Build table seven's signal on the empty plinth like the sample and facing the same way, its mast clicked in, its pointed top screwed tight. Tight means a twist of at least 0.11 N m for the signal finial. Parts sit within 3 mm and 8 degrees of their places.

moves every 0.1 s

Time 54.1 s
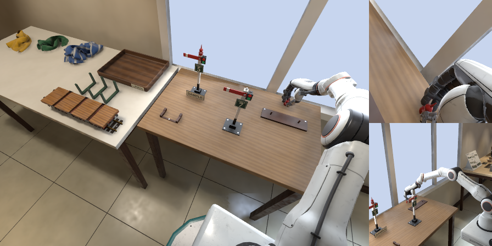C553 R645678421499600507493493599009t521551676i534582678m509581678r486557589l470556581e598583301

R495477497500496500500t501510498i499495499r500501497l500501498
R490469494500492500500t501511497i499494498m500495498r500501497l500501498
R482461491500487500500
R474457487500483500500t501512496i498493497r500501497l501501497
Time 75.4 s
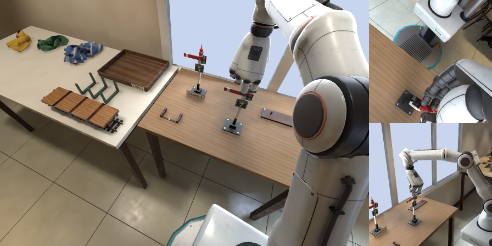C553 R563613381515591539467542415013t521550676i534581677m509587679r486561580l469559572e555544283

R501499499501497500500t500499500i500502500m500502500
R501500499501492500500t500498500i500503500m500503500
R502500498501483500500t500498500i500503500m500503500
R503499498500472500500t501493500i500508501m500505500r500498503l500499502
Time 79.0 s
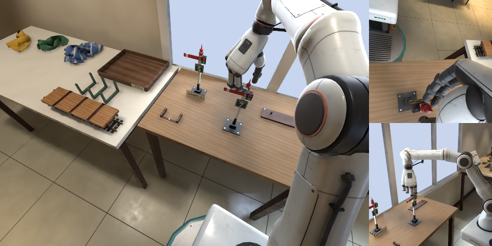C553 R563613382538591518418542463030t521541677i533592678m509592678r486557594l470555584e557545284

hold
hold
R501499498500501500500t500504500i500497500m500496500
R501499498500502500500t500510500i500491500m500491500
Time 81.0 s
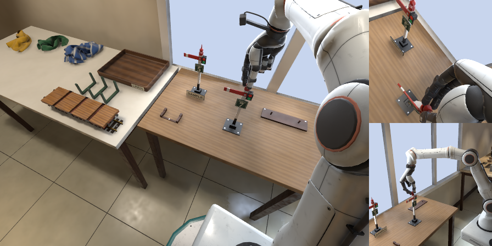C553 R564613383490591459518542589013t522551676i533583677m508587678r486560580l469559572e558540276

R505499496500546499500
R505500496499546499500
R504500495498547499500
R504500495498548499500
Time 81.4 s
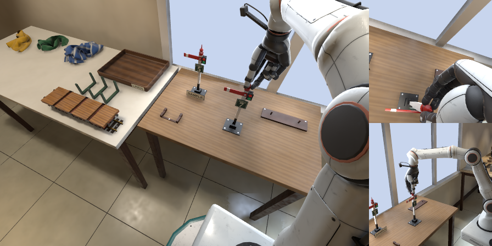C553 R564613382465591476572542555012t522551676i533583677m508586678r486561580l469559572e556538272

R503500494498550500500
R502499494498551500500
R501499493498554500500
R500499493498554501500
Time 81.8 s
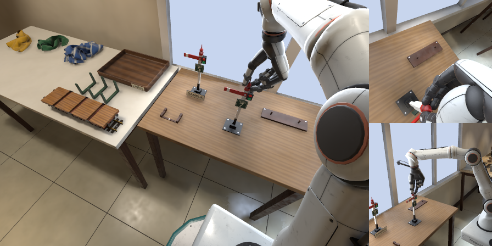C553 R564613382459591508590542486012t522551676i533582677m508586678r486561580l469559572e555538272

R499499494499554501500
R498500494499554501500
R497499495499555502500
R497499496499554502500
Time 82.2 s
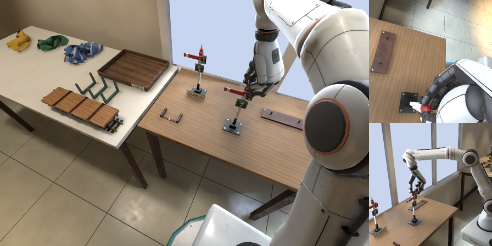C553 R564613382475591534558542430012t522551676i533582677m508586678r486561580l469559572e554540276

R496499497499553502500
R496499498500552502500
R496499499501548502500
R497499499501540502500
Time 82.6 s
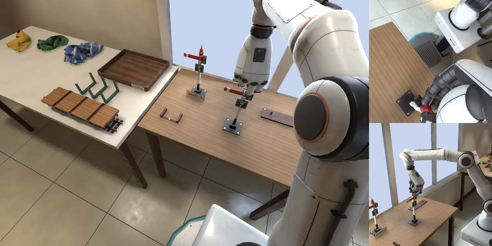C553 R564613381509591541484542411012t521551676i533582677m508586678r486561580l469559572e555543281

R498499499501528501500
R500499499501513501500
hold
hold
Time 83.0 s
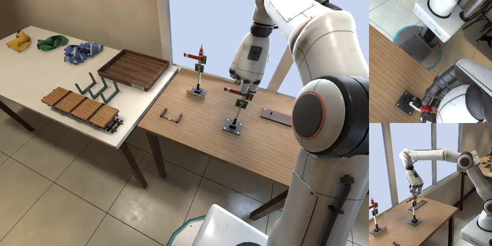C553 R564613381516591538467541415012t521551676i533582676m508586678r486561580l469559572e555544283

Rt501515495i499495498m500493497
R501499499502498500500t500501500i500499500m500499500
R501499499501496500500t500499500i500501500m500501500
R501499498501494500500t500499500i500502500m500502500
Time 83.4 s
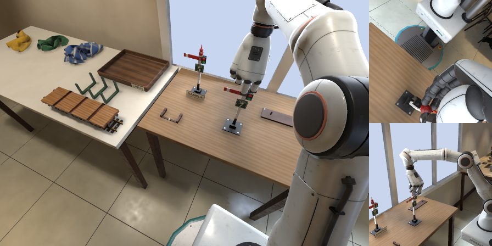C553 R564613381514591539470542414015t521549676i533582677m508587678r486561580l469559572e555544283

R502500498501487500500t500499500i500503500m500503500
R502499498501478500500t500498500i500504500m500503500
R504499499500464500500t501494500i500505501m500504500r500498503l500499502
R505499499500453500500t500493500i501505501m501502500r500499505l501497508
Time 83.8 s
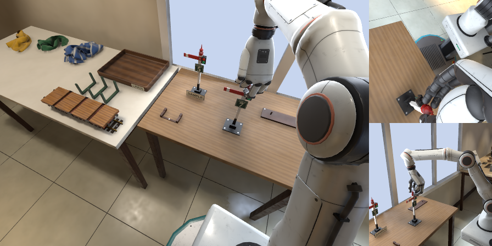C553 R564613381496590542509543410024t521544676i533588677m508591678r486559581l468558573e555542280

R505499500500448500500t500495500i501504501r500499505l500499506
R505499501500446499500m501500500r500498509l501499503
R505498502500446499500i500502500r500498507l501498504
R504498503500446499500r500499507l502498504
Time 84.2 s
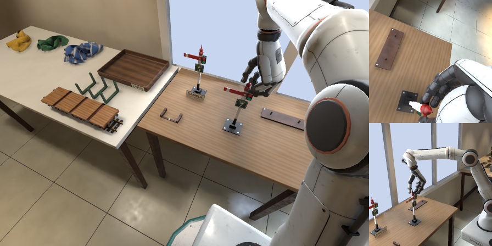C553 R564613382466590526572543445029t521541676i534591678m509591678r486557591l469555580e555540276

R503498503500445499500r500500503l501499505
R502499504501445500500r500500502
R501499504501448500500
R500498504501449500500
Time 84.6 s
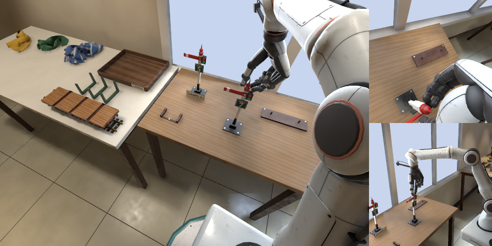C553 R564613382458590491589543516029t521541676i534592677m509591678r486557594l470555584e555539273

R498497504502450500500l500500501
R498498504502450500500
R497498503502452500500
R496498502502453501500
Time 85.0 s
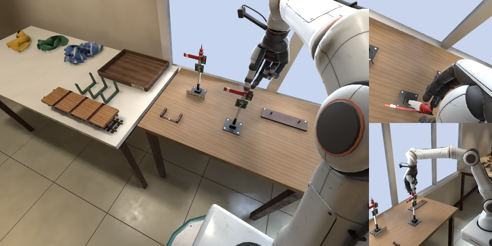C553 R564613382475590465553543573029t521541676i534592677m509591678r486557594l470555585e557539274

R496498501502454501500
R496499501501455501500
R495499500501455501500
R495499499501455501500
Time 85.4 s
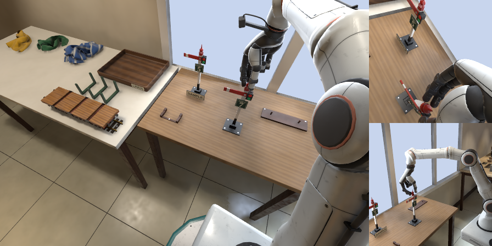C553 R564613383504590457493543590029t521541676i534592677m509591678r486557594l470555585e557540277

R495498498501455501500
R496499497500456502500
R496499496500456502500
R497499496500455501500
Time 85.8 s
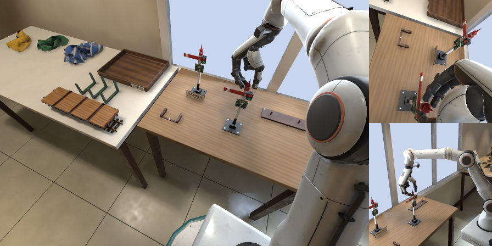C553 R563613382530590470437543565029t521541676i534592677m509591678r486557594l470555585e558542280

R497498495500456501500
R497498495499455501500
R498499494499454501500
R499499494499455501500
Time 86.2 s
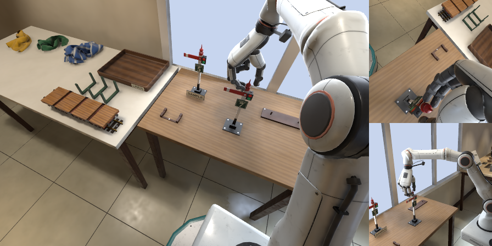C553 R563613382542591497410542509029t521541676i534592677m509591678r486557594l470555585e557544282

R500499494499457501500
R500499495498463500500
R500500496498472500500
R499499497498486500500
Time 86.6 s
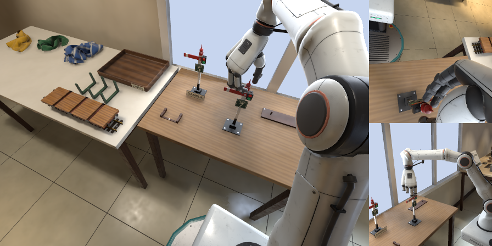C553 R563613382538591518417542464029t521541676i534592677m509591678r486557594l470555585e557544283

R500499498
hold
hold
R500499499500502500500t500504500i500497500m500496500
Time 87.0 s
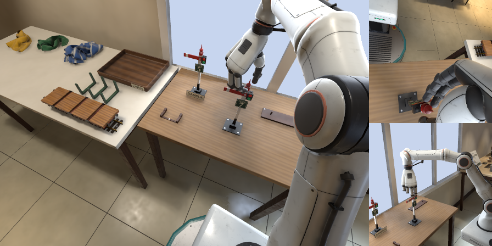C553 R563613382539591517417542463029t521541676i534592677m509591678r486557594l470555585e557545284

R500499499500503500500t500510500i500492500m500490500
R500499499500504500500t500510500i500490500m500494500
R501499499500506500500t500500499i500502500m500499499
R502500500500513500500t501502498i500503499m500499497r500500498l501501498
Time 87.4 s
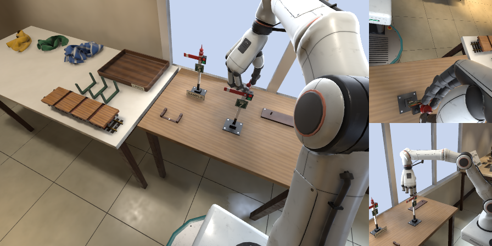C553 R563613382540591514415542468017t521548677i534584678m509588679r486557594l470555585e557545285

R501500501500522500500t501503498m500497498r500500496l501501497
R501499502501533500500t501502499m500498499l501501497
R501498503501542500500t500502499m500497499r500501497l500500497
R502498503501546500500t500503499r500501497l500500498
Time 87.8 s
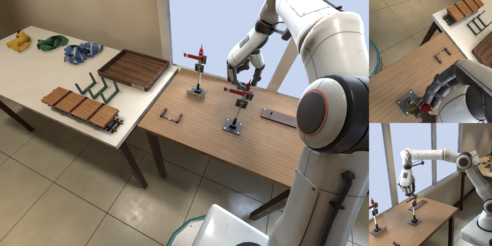C553 R563613382541591490411542518018t522549675i534588677m509588678r486558589l470556581e558545285

R502499503502545499500t500504499i499499500l500500498
R503499502502545499500t501504499m500496498r500501498
R504499501502545500500t501505499i499498500m500495499l500501499
R504498501502545500500t501507499i500498500r500501498l500501499
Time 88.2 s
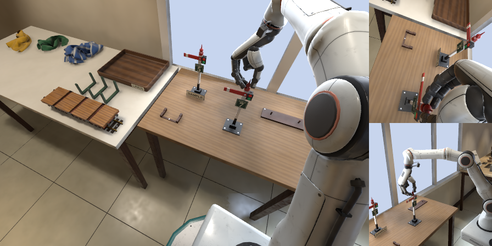C553 R563613383528590468438543565017t522549675i533587677m509588677r486558587l470556579e558543282

R505498500501545499500t501508498i500497499m499494498l500501498
R505499499501544499500t500509497i500496499m499492497
R505499499501545499500t500510497i499495499m499491497r499500499
R505499498501545499500t500511497r499500498l501500499
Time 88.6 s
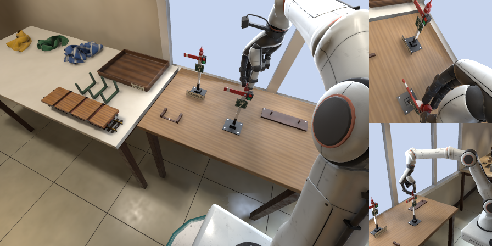C553 R564613383497590457502543590015t522550675i533586677m508587678r486559585l469557577e558541277

R505499497501546499500t500512497i499495499m500491497
R504499497500546498500t500514496i500495498m500491496l501500499
R504499496500546498500t500515495i499494498m500490496r500501499
R504499496500547499500t500516494i499494498m500489495r500501498l500501499
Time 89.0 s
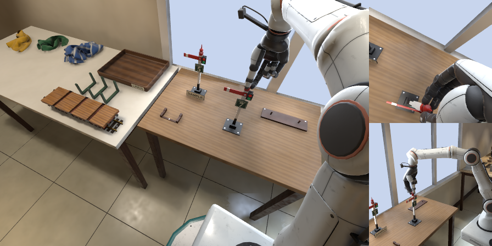C553 R564613383474591467555542572014t522550675i533584676m509587678r486559584l470557576e557538273

R503499495499548500500t501517494m500488495
R503500494499550500500t501518494l500501499
R502500494499553499500t501519494i499495499m499487495r500501499l501500499
R500499494498553500500t501521493r500501498l501500499
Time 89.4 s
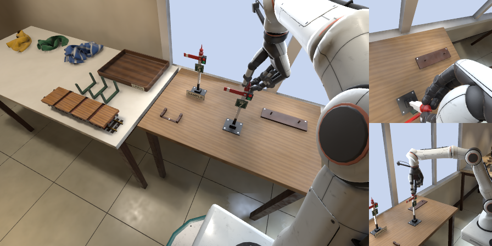C553 R564613382458591496590542514013t522550675i533583676m509586678r486560583l469559575e555538272

R500499494498553500500
R499500494499554501500t501523492i499493498m500485494l500500499
R498500495499554501500t502525491m500485493r500501499
R497500496499555501500
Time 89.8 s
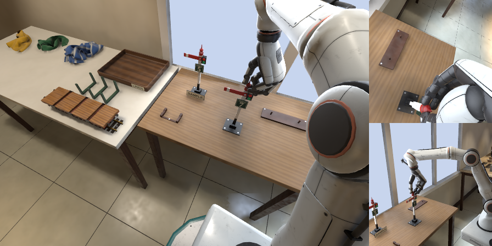C553 R564613382471590531564543436013t521550676i533582676m509586678r486561581l469559574e554539275

R497500497499554501500t502526491m499484493r500501498l500501499
R497500498499552502500
R496500499500553502500
R497500499501548501500
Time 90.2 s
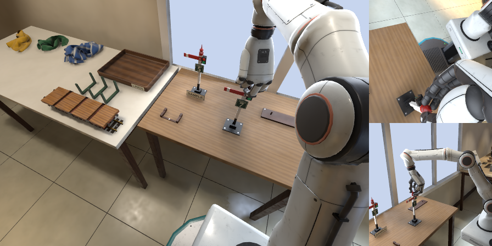C553 R564613381502591542498542409012t521550676i533582676m508586679r486561580l468559573e554542280

R497500500501540501500
R499500500501528502500
R501500499501512502500
R501500499501503501500
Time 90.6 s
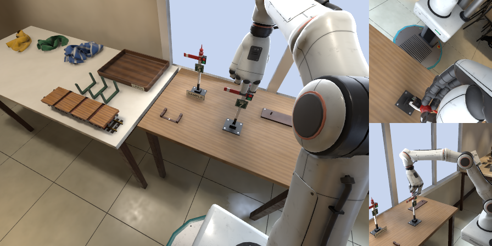C553 R563613381516591538467541415012t521551676i533582676m508586679r486561580l468559573e555544283

hold
hold
R502500499501498500500t501514495i499497499m500491496
Rt500501500i500499500m500499500
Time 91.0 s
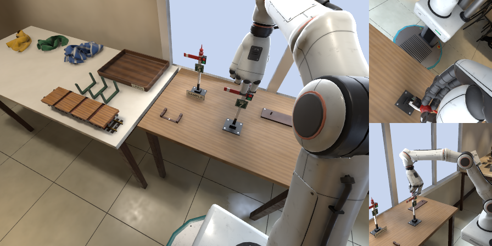C553 R563613381515591539468541415013t521550676i533582677m508586679r486561580l468559573e555544283

R502500499501497500500t500499500i500501500m500501500
R502500498501494500500t500499500i500502500m500502500
R502500498501487500500t500498500i500503500m500503500
R503500498501477500500t500498500i500504500m500504500
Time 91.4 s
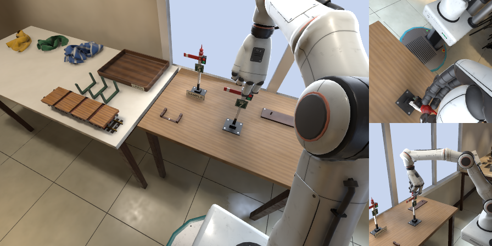C553 R564613381509591541481542412018t520547676i533584677m508589679r486561580l468559573e555543282

R504499498500464500500t501494500i500506501m500505500r500499502l500499502
R504499499500454500500i501506501m501503499r500500505l501497507
R505498500500447500500r500499507l501498504
R505499501500446499500r500499504l501498507
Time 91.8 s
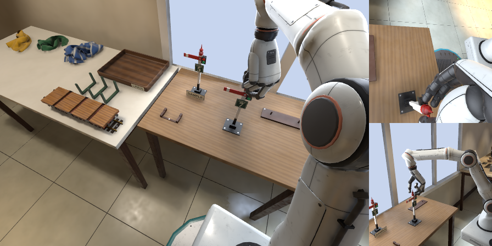C553 R564613382479590538543543420028t521542676i534591678m509592678r486560586l469557578e555541278

R505499502500445499500r500496506l501499506
R503499503500445499500r500497505
R503498504500446499500r500498505
R502498504501445500500r500500503l501500501
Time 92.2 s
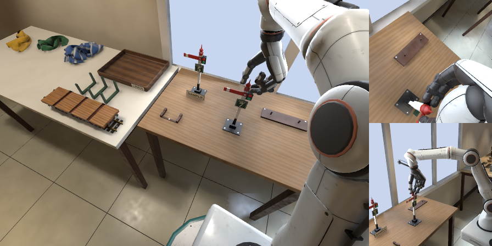C553 R564613382458590509588543479029t521542676i534591678m509592678r486557592l469556584e555539274

R501499504501447500500r500500503
R500498504501448500500
R498498504502449500500
R498498503502451500500
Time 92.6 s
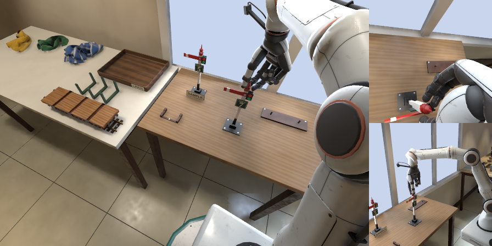C553 R564614382462590480581543540029t521542676i534591678m509592678r486557594l470556584e556539273

R497498503502451500500
R496498502502452500500
R495498501502453501500
R496498500501454501500
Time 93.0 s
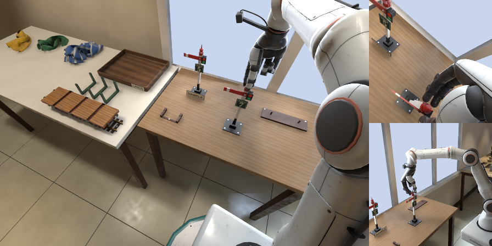C553 R564613383489590459525543587029t521542676i534591678m509592678r486557594l470556584e557539275

R496499500501455501500
R495499499501455501500
R495498498501455501500
R496498497500454502500
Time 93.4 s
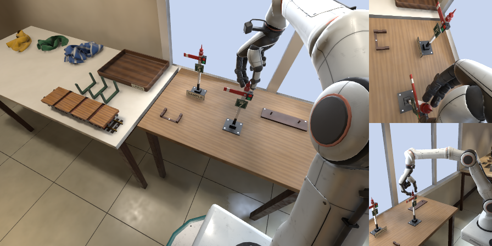C553 R564613383518590462463543583029t521542676i534591678m509592678r486557594l470556584e558541278

R496499496500455502500
R496499496500456501500
R497499495499455501500
R498499495499455501500
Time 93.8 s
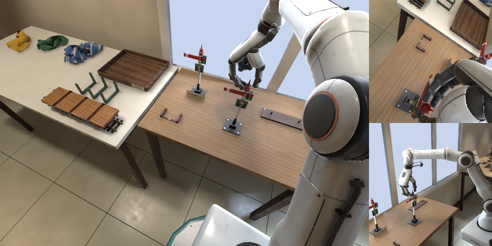C553 R563613382539591482419542540029t521542676i534591678m509592678r486557594l470556584e558543281

R499499495499455501500
R499498494499455501500
R499499494499457500500
R500499495499462500500
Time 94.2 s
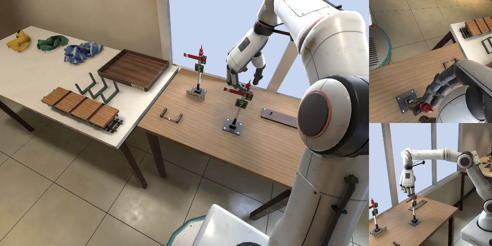C553 R563613382541590511412543480029t521542676i534591678m509592678r486557594l470556584e557544283

R500499496498471500500
R500499497498487500500
hold
R500499499
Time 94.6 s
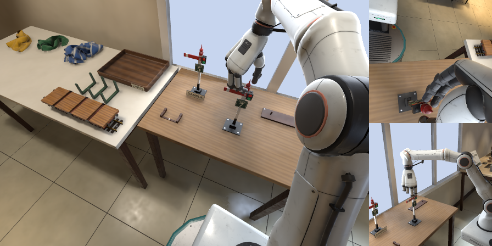C553 R563613382539591517417543463029t521542676i534591678m509592678r486557594l470556584e557545284

hold
Rt500503500i500497500m500496500
R501499499500501500500t500508500i500492500m500490500
R501499499500502500500t500501500i500501500m500499500
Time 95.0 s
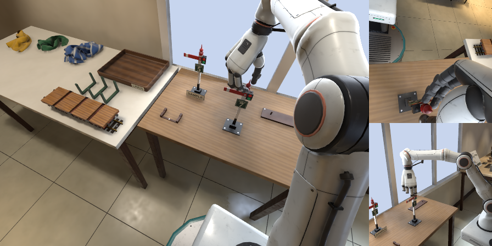C553 R563613382539591517417542464022t521545676i534588678m509588678r486557594l470556584e557545284

R500499499500504500500t501508498i499497499m500497498r500501498l500500498
R501499499500508500500t501513496i499495498m500495497r500500496l500500496
R500499500500516500500t502515496i499492498m500492497r500500496
R500499501500526500500t501513496r500500496l501501496
